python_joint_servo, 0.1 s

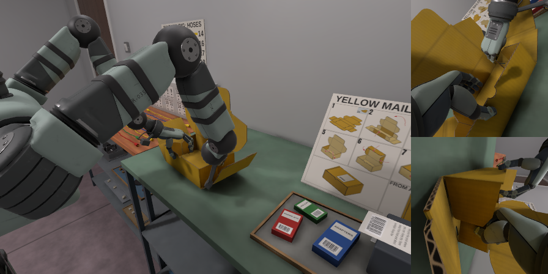R joints 121 -3 -5 106 -46 27 -104, 556 -80 898, 70 -2 -71, 7 100 4, 0, tips 13 46 100, 13 53 106, 6 39 53, -8 36 47. L joints 133 5 23 126 5 39 -19, 480 51 926, 22 -11 -97, -89 39 -24, 52, tips 13 -7 104, 18 -71 105, 3 -71 105, -10 -72 102. Torso joints 726. Base. Camera 79 -575 1317, 58 70 -41, 75 -66 -6
right.servo_j([2.112, -0.055, -0.091, 1.848, -0.796, 0.468, -1.809])
right.gripper.move(0.000)
right.move_thumb(0.013, 0.046, 0.100)
right.move_index(0.013, 0.053, 0.106)
right.move_middle(0.006, 0.039, 0.053)
right.move_ring(-0.008, 0.036, 0.047)
left.servo_j([2.320, 0.085, 0.405, 2.192, 0.084, 0.677, -0.326])
left.gripper.move(0.052)
left.move_thumb(0.013, -0.007, 0.104)
left.move_index(0.018, -0.071, 0.105)
left.move_middle(0.003, -0.071, 0.105)
left.move_ring(-0.010, -0.072, 0.102)
torso.move(0.726)
base.move(0.000, 0.000, 0.000)

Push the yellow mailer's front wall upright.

right.servo_j([2.073, -0.057, -0.094, 1.802, -0.771, 0.448, -1.789])
right.move_thumb(0.019, 0.075, 0.077)
right.move_index(0.024, 0.008, 0.073)
right.move_middle(0.005, 0.038, 0.053)
left.servo_j([2.308, 0.081, 0.405, 2.170, 0.081, 0.665, -0.329])
left.gripper.move(0.049)
left.move_thumb(0.012, -0.009, 0.104)
